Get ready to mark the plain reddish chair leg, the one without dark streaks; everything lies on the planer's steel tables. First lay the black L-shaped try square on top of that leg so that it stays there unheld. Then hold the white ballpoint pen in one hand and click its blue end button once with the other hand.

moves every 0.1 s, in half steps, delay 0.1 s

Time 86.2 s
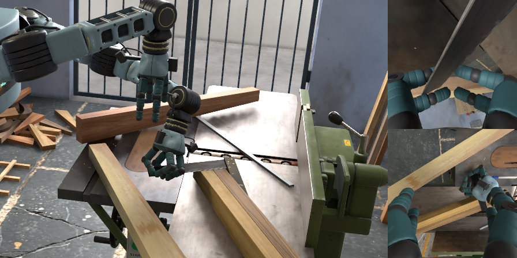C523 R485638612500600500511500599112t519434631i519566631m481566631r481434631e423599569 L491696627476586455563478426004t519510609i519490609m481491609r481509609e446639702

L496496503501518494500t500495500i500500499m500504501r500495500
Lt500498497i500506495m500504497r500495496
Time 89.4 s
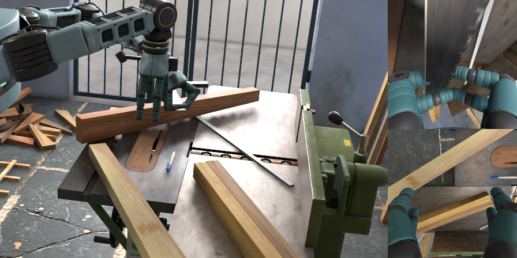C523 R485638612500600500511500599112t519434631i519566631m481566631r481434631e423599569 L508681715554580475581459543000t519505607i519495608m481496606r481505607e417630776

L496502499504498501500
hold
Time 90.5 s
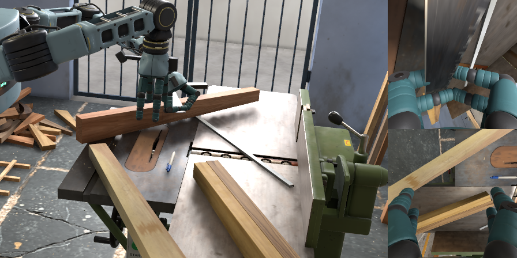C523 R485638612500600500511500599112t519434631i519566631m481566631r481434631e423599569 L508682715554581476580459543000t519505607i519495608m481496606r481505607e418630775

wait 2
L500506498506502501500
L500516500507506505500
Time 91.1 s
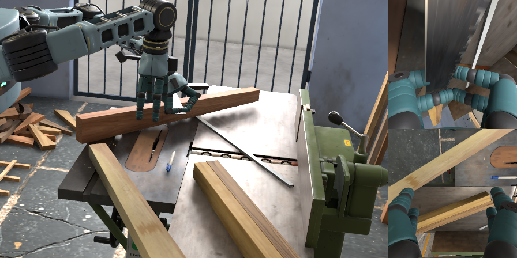C523 R485638612500600500511500599112t519434631i519566631m481566631r481434631e423599569 L508684714553582476582459541000t519505607i519495608m481496606r481505607e419630775

L500540500509506509500
L498530500
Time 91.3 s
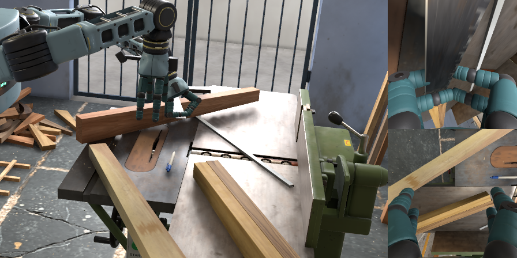C523 R485638612500600500511500599112t519434631i519566631m481566631r481434631e423599569 L508688715549584477584461538000t519505607i519495608m481496606r481505607e420631774

L498516500
L498506498
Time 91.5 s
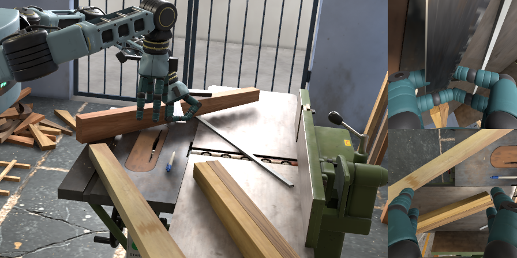C523 R485638612500600500511500599112t519434631i519566631m481566631r481434631e423599569 L508691715548585478585462536000t519505607i519495608m481496606r481505607e421632773

hold
hold
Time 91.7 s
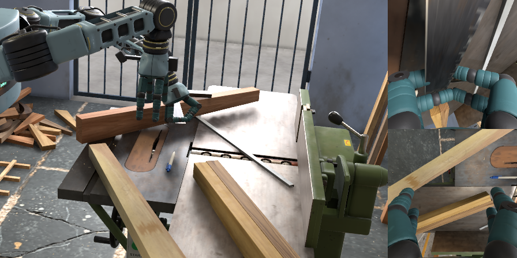C523 R485638612500600500511500599112t519434631i519566631m481566631r481434631e423599569 L508692715548585478585462536000t519505607i519495608m481496606r481505607e421632773

hold
L498494498489500494500
L498494498478500487500
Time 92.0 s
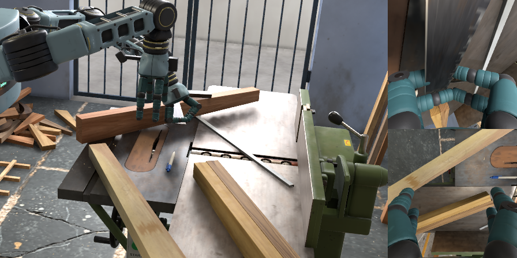C523 R485638612500600500511500599112t519434631i519566631m481566631r481434631e423599569 L508692715548585478585462536000t519505607i519495608m481496606r481505607e422632773

L496494499469500484500
L496496501467500485500r500482483
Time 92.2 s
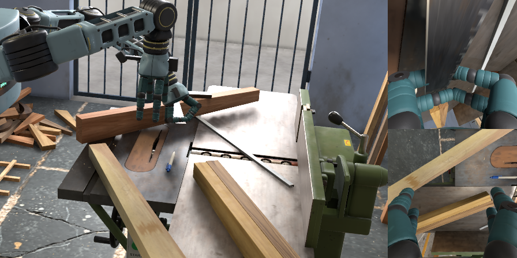C523 R485638612500600500511500599112t519434631i519566631m481566631r481434631e423599569 L509691714550582473584461539000t519504607i519495608m481496606r481505607e420633774

L496496499t500492494i500513487m500512490r500487488
L496496499t500501499i500502496m500501498r500498497
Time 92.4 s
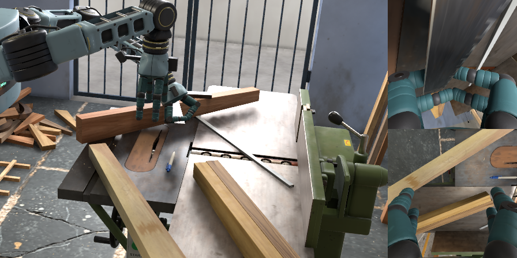C523 R485638612500600500511500599112t519434631i519566631m481566631r481434631e423599569 L508691714554577465582461542000t519504607i519495608m481496606r481505607e417633776

L493496495496500499500t500509502i500492501m500492502r500508501
L493496495t500507502i500493501
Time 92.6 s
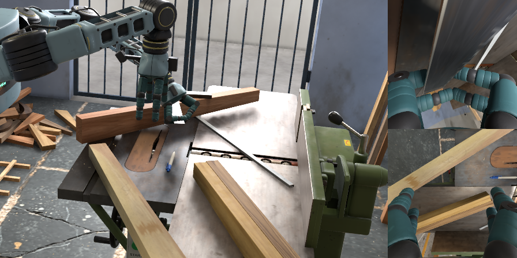C523 R485638612500600500511500599112t519434631i519566631m481566631r481434631e423599569 L508691714556574462581462544000t519505607i519495608m481495607r481505608e415633777

L491494495t500510502i500490501m500489502r500510501
L491494497t500506501i500493501m500493501
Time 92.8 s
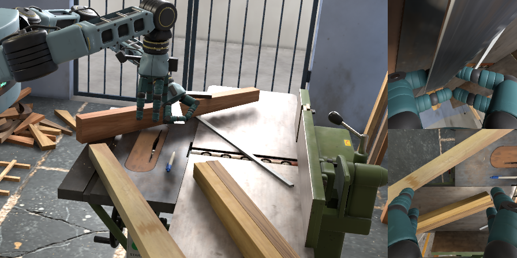C523 R485638612500600500511500599112t519434631i519566631m481566631r481434631e423599569 L508690714556573461581462545004t519511608i519490608m481491608r481510608e415633777

L491494497t500507500i500492500m500492500r500508500
L491496495t500505500i500494500m500495500r500506500
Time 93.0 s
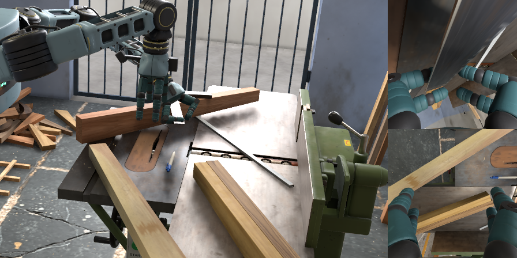C523 R485638612500600500511500599112t519434631i519566631m481566631r481434631e423599569 L507690714556573461581462545014t519515609i519486609m481485609r481515609e415633777

L491496495t500507500i500493500m500493500r500507500
L491494495i500494500
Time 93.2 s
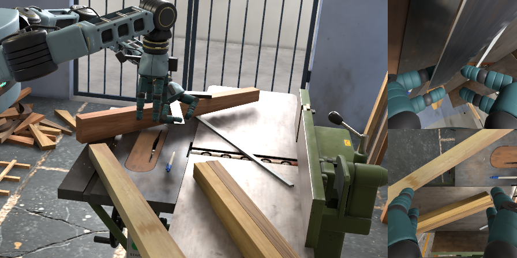C523 R485638612500600500511500599112t519434631i519566631m481566631r481434631e423599569 L507690713556573461581462545021t519519609i519482609m481482609r481519609e414633777

L491492495t500507503i500492503m500492503r500507503
L491490495
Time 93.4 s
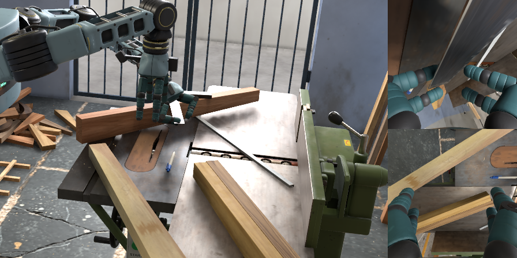C523 R485638612500600500511500599112t519434631i519566631m481566631r481434631e423599569 L506690713556573461581462545028t519523609i519478609m481478609r481522609e414633778

hold
hold
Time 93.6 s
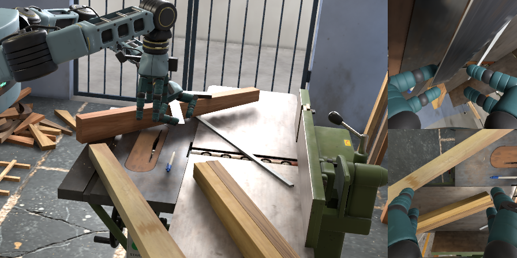C523 R485638612500600500511500599112t519434631i519566631m481566631r481434631e423599569 L506689713556573461581462545036t519526611i519474611m481474611r481525611e414633778

hold
hold
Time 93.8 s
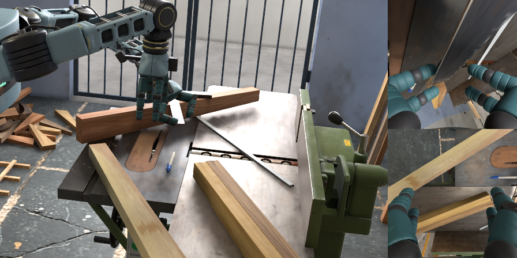C523 R485638612500600500511500599112t519434631i519566631m481566631r481434631e423599569 L505688713556573461581462545039t519527612i519472612m481473612r481527612e413633778

L489498494
L478494489
L470476486
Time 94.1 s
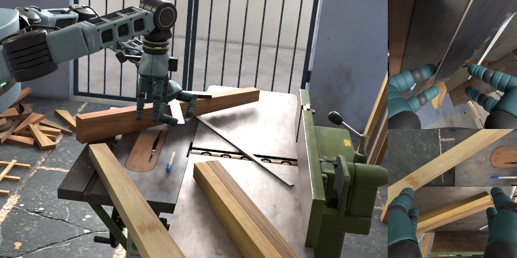C523 R485638612500600500511500599112t519434631i519566631m481566631r481434631e423599569 L505689712556573461581462545039t519527612i519472612m481473612r481527612e413633778

L467452485
L468426478504502501500
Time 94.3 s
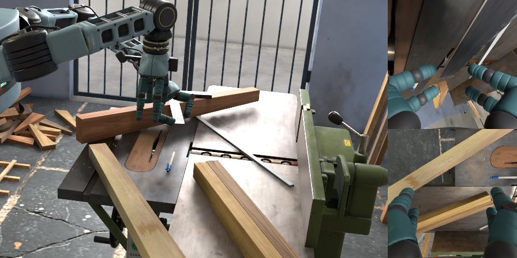C523 R485638612500600500511500599112t519434631i519566631m481566631r481434631e423599569 L503687711556573461581462545039t519527612i519472612m481473612r481527612e412632779

L473416470509506507500
L482432446521516519500e554478472
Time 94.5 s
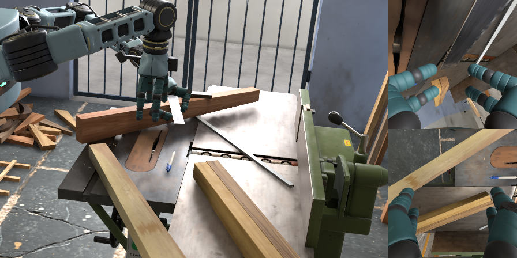C523 R485638612500600500511500599112t519434631i519566631m481566631r481434631e423599569 L500682710556574462581462545039t519527612i519472612m481473612r481527612e411631780

L492460420533528531500
L499484401542536538500
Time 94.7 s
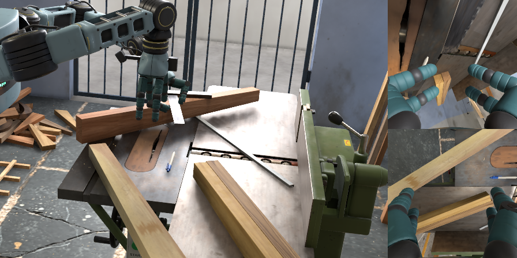C523 R484638612500600500511500599112t519434631i519566631m481566631r481434631e423599569 L498675707552577463584463541039t519527612i519472612m481473612r481527612e413629778

L500494393547538541500t500497497i500503497m500504497r500497497
L500500393547538541500t500499499i500503499m500503499r500498499
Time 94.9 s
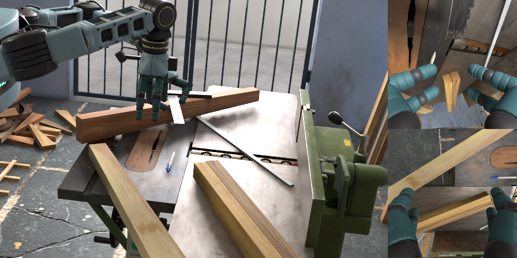C523 R484638612500600500511500599112t519434631i519566631m481566631r481434631e423599569 L498674701543584467589467531039t519527612i519472612m481473612r481527612e423628772

L498506395547536541500t500493497i500512495m500511495r500489495
R496498499 L499526401544534538500t500497499i500503499m500503499r500497499
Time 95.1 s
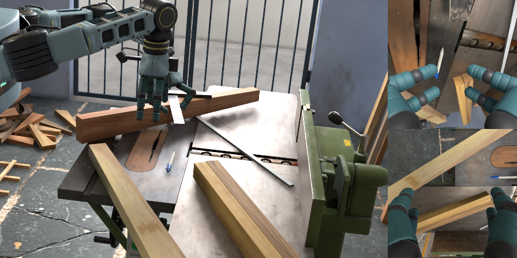C523 R485638612500600500511500599112t519434631i519566631m481566631r481434631e423599569 L498674692528592475595475517036t519526611i519474611m481474611r481526611e434626761

L499550411539530532500i500503499m500504499r500496499
L497572440528522522500t500497499i500503499m500503499r500497499
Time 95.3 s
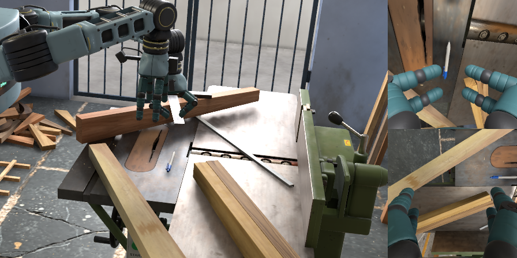C523 R485638612500600500511500599112t519434631i519566631m481566631r481434631e423599569 L498675684514598485599487503028t519523610i519479609m481479609r481522609e443625747

L497584468t500492495i500512494m500511494r500489494
L497574492t500497499i500504499m500503499r500497499
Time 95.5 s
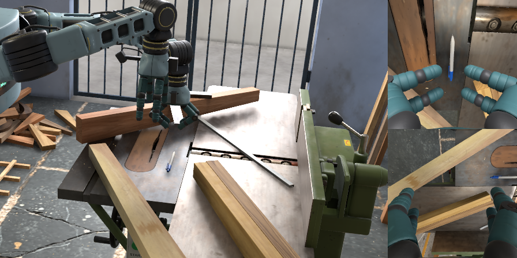C523 R485638611500600500511500599112t519434631i519566631m481566631r481434631e423599569 L498682675501600498600499492026t519522609i519480609m481480609r481520609e447626735

L496556501t500494497i500508496m500508496r500492496
L498530502t500502502i500495503m500495503r500505503
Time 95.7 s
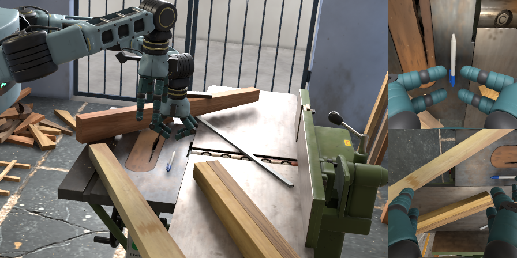C523 R485638611500600500511500599112t519434631i519566631m481566631r481434631e423599569 L498689674499600500599501490015t519517607i519486606m481486606r481514606e448629732

Lm500495503r500505503
hold
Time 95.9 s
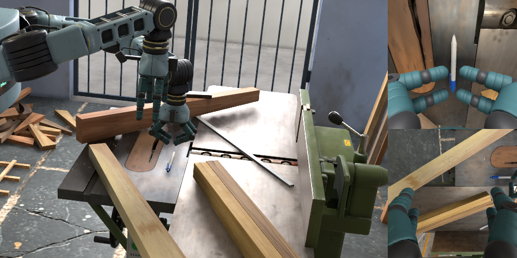C523 R485638612500600500511500599112t519434631i519566631m481566631r481434631e423599569 L497692674500600500599500490013t519516607i519487606m481487605r481513606e448630732

L498500500500500500500
hold
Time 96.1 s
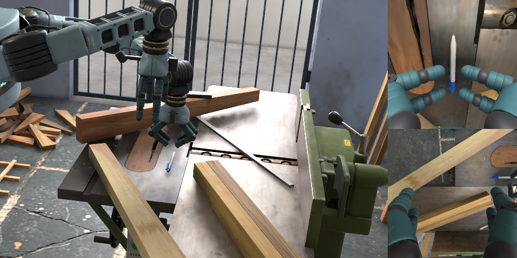C523 R485638612500600500511500599112t519434631i519566631m481566631r481434631e423599569 L498693674500600500599500490020t519519609i519483608m481482608r481518608e448631732

hold
L498510500
L498522500
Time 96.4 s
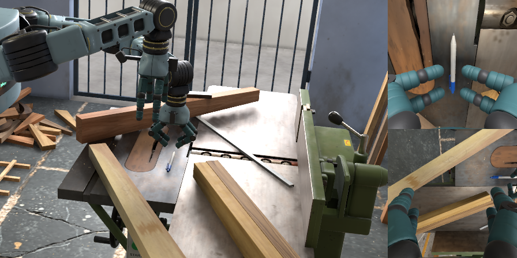C523 R485638612500600500511500599112t519434631i519566631m481566631r481434631e423599569 L498693674500600500599500490021t519519609i519482609m481481609r481519609e448631732

L498540500
L498550500
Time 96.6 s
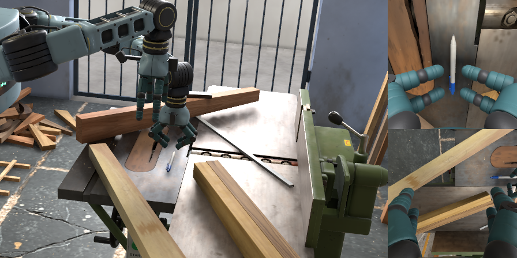C523 R485638612500600500511500599112t519434631i519566631m481566631r481434631e423599569 L498694674500600500599500490021t519519609i519482609m481481609r481519609e448631732

L498550500
L498544500
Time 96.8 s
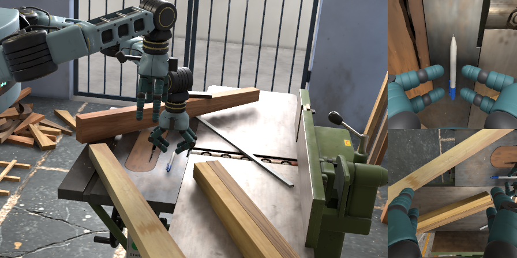C523 R485638612500600500511500599112t519434631i519566631m481566631r481434631e423599569 L498699674500600500599500490021t519519609i519482609m481481609r481519609e448633731

L498534500
L498526502
